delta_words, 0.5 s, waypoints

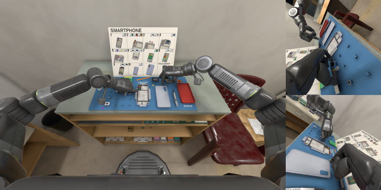R 118 428 416, -33 94 9, -91 -34 24, 0, tips 21 45 80, 17 48 125, 6 44 75, -10 40 66, -23 39 60. L -92 481 388, 2 92 38, -100 4 -3, 22, tips 17 -21 106, 17 -72 108, 6 -44 67, -10 -42 60, -22 -40 54. Base. Head 0 50. Camera 494, 0 79 61, 100 0 0

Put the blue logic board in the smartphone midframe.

R right 0t500500500i500500501m500499501r500500500l500500500 L up 3 away 6 tipnear 13 ccw 1 close 15t500498500i501504499m500500500r500500500l500500500 B500500500 E499499
